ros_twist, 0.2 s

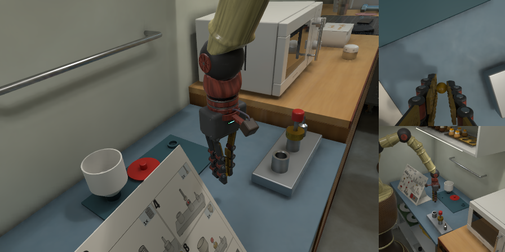R 463 -314 99, 0 -1 -100, -58 -81 1, 16. Base. Camera 344 143 524, 34 -78 -53, -93 -35 -8

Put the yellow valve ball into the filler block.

twist: {linear: {x: -0.005, y: -0.001, z: 0.003}, angular: {x: 0.00, y: 0.00, z: 0.00}}
gripper: {position: 0.012}
cmd_vel: {linear: {x: -0.095, y: -0.112}, angular: {z: 0.00}}
